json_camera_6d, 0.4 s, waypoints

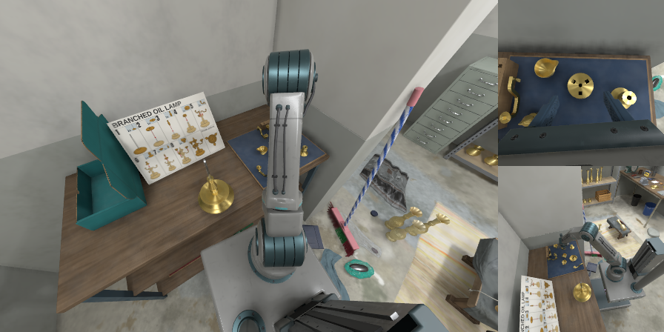R 235 -172 886, 38 28 88, 64 61 -47, 78. Base. Head -25 52. Camera 678, 0 -62 -79
{"arm": {"position": [0.235, -0.172, 0.886], "rotation": [0.672, -0.739, -0.053, 0.637, 0.614, -0.466], "gripper": 0.078}, "base": [0.000, 0.000, 0.000], "head": [-0.434, 0.907]}

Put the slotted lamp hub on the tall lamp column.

{"arm": {"position": [0.261, -0.154, 0.943], "rotation": [0.673, -0.738, -0.054, 0.637, 0.614, -0.466], "gripper": 0.078}, "base": [0.000, 0.000, 0.000], "head": [-0.434, 0.907]}
